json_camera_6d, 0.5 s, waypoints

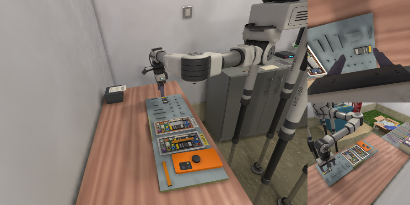R 45 -68 963, 11 84 53, -15 -51 85, 84. Base. Camera 544, -11 -84 -53
{"arm": {"position": [0.045, -0.068, 0.963], "rotation": [-0.983, 0.173, -0.065, -0.146, -0.511, 0.847], "gripper": 0.084}, "base": [0.000, 0.000, 0.000]}

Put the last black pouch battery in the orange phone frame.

{"arm": {"position": [0.065, -0.025, 1.007], "rotation": [-0.988, 0.149, -0.041, -0.114, -0.519, 0.847], "gripper": 0.084}, "base": [0.000, 0.000, 0.000]}
